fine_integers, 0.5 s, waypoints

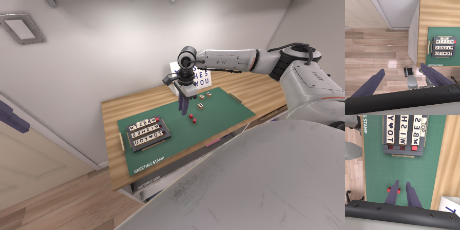R 444 -327 73, 0 0 -100, 97 -23 0, 26. L 440 200 297, 0 0 -100, 0 -100 0, 128. Base. Camera 135 -46 492, 55 -39 -74, -58 -82 0
44411,-32741,7284,-24567,-19535,-38,2582,44019,19954,29716,31400,3,-10,12800,0,0,0

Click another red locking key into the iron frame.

42081,-37768,5688,-24857,-19232,1,2582,44003,19930,29683,31413,0,1,12800,-1,1,-1
